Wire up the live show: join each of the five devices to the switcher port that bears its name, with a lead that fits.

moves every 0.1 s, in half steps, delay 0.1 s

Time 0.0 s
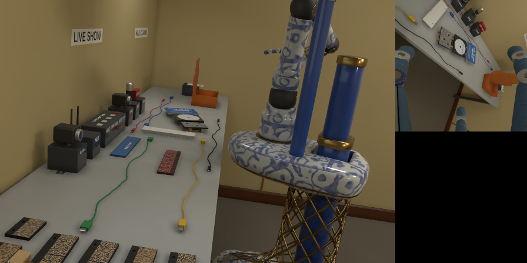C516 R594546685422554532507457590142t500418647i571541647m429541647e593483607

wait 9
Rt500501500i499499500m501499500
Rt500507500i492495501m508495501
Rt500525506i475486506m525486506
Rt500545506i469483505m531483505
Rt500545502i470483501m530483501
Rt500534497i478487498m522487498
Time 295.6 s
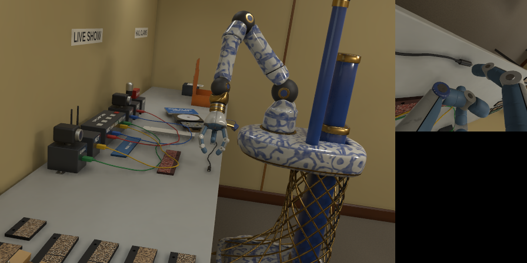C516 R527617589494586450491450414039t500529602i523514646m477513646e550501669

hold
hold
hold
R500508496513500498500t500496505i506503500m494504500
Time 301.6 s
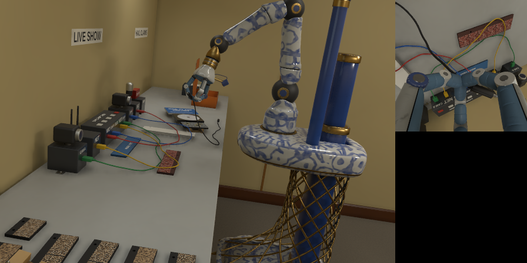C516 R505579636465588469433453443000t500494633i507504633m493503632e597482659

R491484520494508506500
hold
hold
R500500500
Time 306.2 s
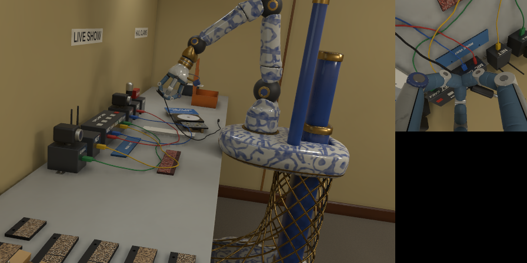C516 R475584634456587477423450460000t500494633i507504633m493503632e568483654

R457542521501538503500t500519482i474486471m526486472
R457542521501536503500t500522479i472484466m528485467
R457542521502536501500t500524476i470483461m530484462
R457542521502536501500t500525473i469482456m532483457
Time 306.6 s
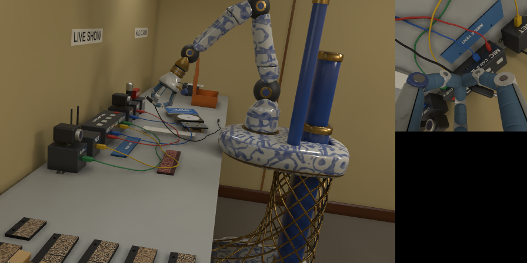C516 R467592639451586487416450479000t500495632i507503633m493503632e559485655

R457542521502536501500t500525473
R459540522502536501500
R464532518502530501500
R473524514502522501500
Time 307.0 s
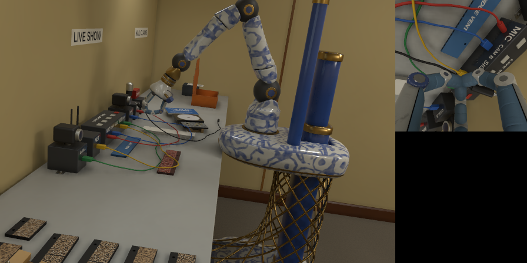C516 R458602643450587500413450501000t500495632i507504633m493503632e547490646

R485512510t500524475i469483459m531483460
R495504504502504501500t500522479i472484466m529484467
Rt500519483i475486472m526486473
Rt500516486i478487478m523488479
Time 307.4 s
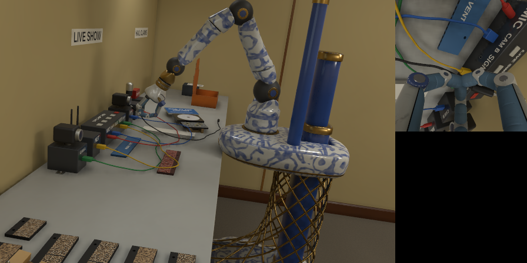C516 R455605645450587506414450509000t500495633i507504633m493503632e543492641

Rt500513489i481489482m520490483
R500500500
R499510497499502490500t500514488
R497522494497504477500
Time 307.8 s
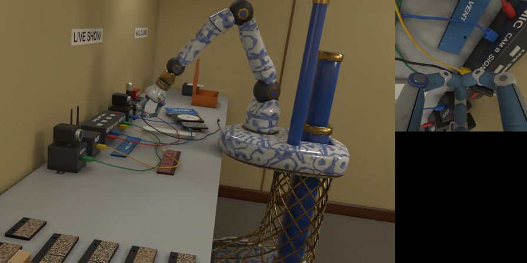C516 R455605645451587506414450509000t500495633i507503634m493503633e542493641

R495530492497504470500
R495532492496506467500
R493532491494506466500
R492532490494506466500
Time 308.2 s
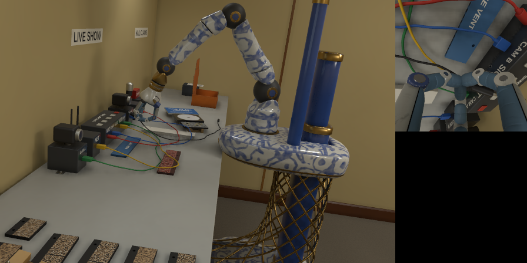C516 R454612644471596505405471514000t500495633i507503634m493503633e532499642

R492530490494506466500
R491530492493504465500
R491530492492504467500
R490532494493504473500
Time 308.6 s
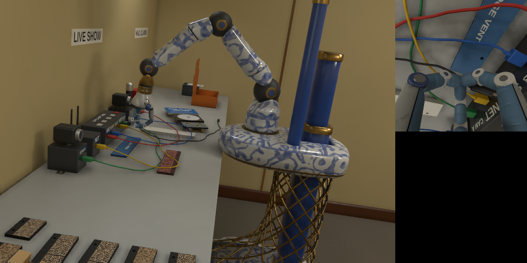C516 R453618642493600502402493518000t500495633i507503634m493503633e523507644

R491528495496504484500
R495524497
R498514499
R498504499500500500500
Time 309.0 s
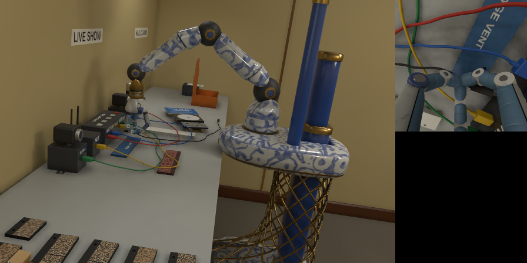C516 R452624641507600498402507521000t500495633i507504634m493503633e515516645

hold
hold
R494498503
R486496508
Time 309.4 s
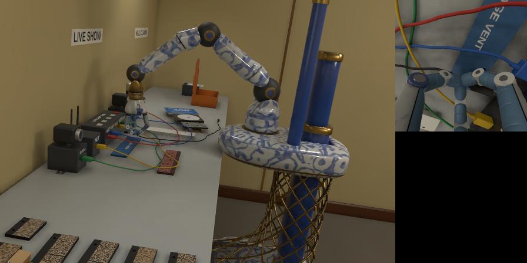C516 R452625640507600498402507521000t500495633i507504634m493503633e515517645

R482494508
R480494507
R482496503
R486500504
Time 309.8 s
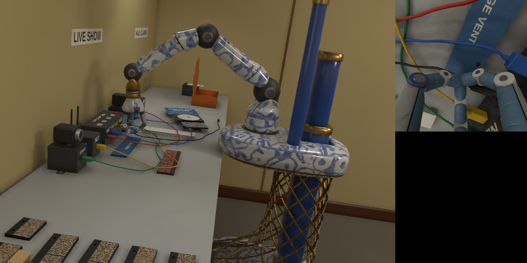C516 R448624642507600498402507521000t500495633i507504634m493503633e513519645

R490500501
R490498501
R488498500
R488500500
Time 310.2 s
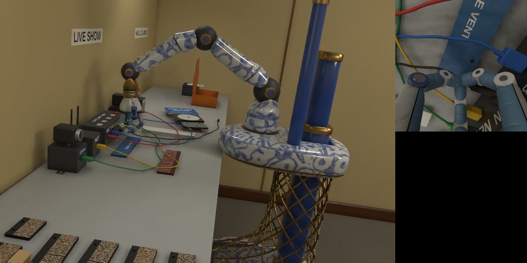C516 R446624642507600498402507521000t500495633i507504634m493503633e512521645

R491500499m520490482
Rt500517485i477488477m523488478
Rt500515488i480489481m520490482
R496498500t500513489i482490483m519491484
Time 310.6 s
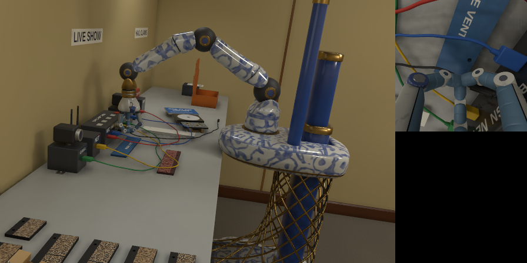C516 R444624642507600498402508521000t500494633i507503634m493502633e511522645

R496498500501500503500t500514488i481490482m519491483
R496498495503498515500t500513489i483491484m518492485
R495498492502496529500t500510492i486493488m515493489
R497496494501496526500t500508494i489495491m512495492
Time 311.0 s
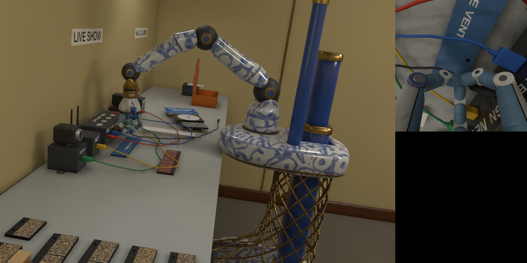C516 R444624642500600499402501520000t500494634i507503634m493502633e512520645

R494496499503496515500t500506495i491496493m509497494
R486498501501496505500t500507495m510497494
R478496501501496503500t500507495
R475496504499496502500t500506496i493498495m508499496
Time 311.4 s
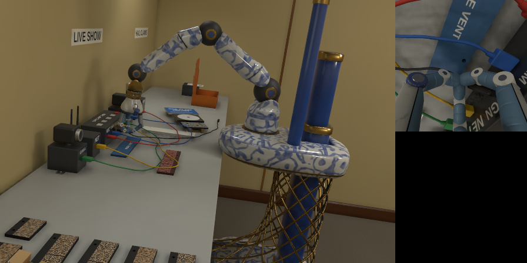C516 R443624641491600500402492517000t500492635i507501634m493500633e516515644

R472496504499496502500t500508495i492499495m509499495
R475498504t500509494i491500494m510500494
R480498502501498503500t500510493i490500493m511500493
Rt500512493i489499493m513502493
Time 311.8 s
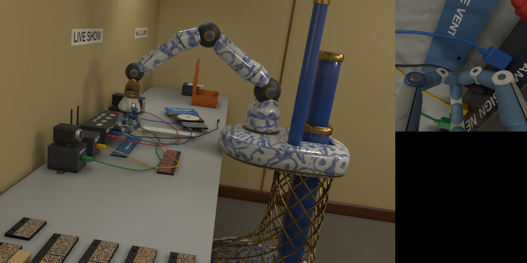C516 R441623641492600500401492514003t500490635i508499633m491496633e514517645

Rt500512492m513502492
R486500504t500513492i488498492m514501492
R492500502i487498491m515501491
R499500502t500514491
R503500502i486497490m516500490
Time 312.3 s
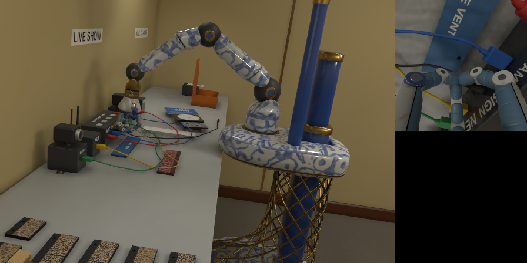C516 R441623641491600500401491514001t500491635i508500633m491497633e515516644

R508500502t500514491i485495489m517498489
R506502501t500513490i485494488m517497488
Rt500512492i487494490m515496489
Rt500511491i486493489m515494488
